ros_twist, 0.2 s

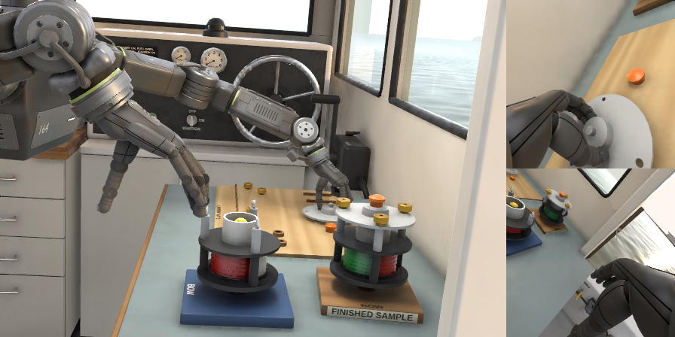R 423 -439 269, 0 1 -100, 94 34 0, 81, tips 13 -10 103, 18 89 104, 3 90 105, -11 90 102, -24 88 86. L 645 423 35, 0 0 -100, -94 34 0, 39, tips 13 -12 105, 20 -64 105, 5 -64 105, -8 -34 53, -17 -33 48. Base. Camera 596 -1068 467, -10 97 -23, 99 12 7

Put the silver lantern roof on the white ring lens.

right_twist: {linear: {x: 0.002, y: 0.002, z: 0.000}, angular: {x: 0.00, y: 0.00, z: 0.00}}
right_gripper: {position: 0.081}
right_thumb: {thumb_x: 0.000, thumb_y: 0.000, thumb_z: 0.000}
right_index: {index_x: 0.000, index_y: 0.000, index_z: 0.000}
right_middle: {middle_x: 0.000, middle_y: 0.000, middle_z: 0.000}
right_ring: {ring_x: 0.000, ring_y: 0.000, ring_z: 0.000}
right_little: {little_x: 0.000, little_y: 0.000, little_z: 0.000}
left_twist: {linear: {x: 0.005, y: -0.063, z: 0.129}, angular: {x: 0.00, y: 0.00, z: 0.00}}
left_gripper: {position: 0.025}
left_thumb: {thumb_x: 0.000, thumb_y: 0.000, thumb_z: 0.000}
left_index: {index_x: 0.000, index_y: 0.000, index_z: 0.000}
left_middle: {middle_x: 0.000, middle_y: 0.000, middle_z: 0.000}
left_ring: {ring_x: 0.000, ring_y: 0.000, ring_z: -0.005}
left_little: {little_x: -0.002, little_y: 0.000, little_z: -0.006}
cmd_vel: {linear: {x: 0.000, y: 0.000}, angular: {z: 0.00}}
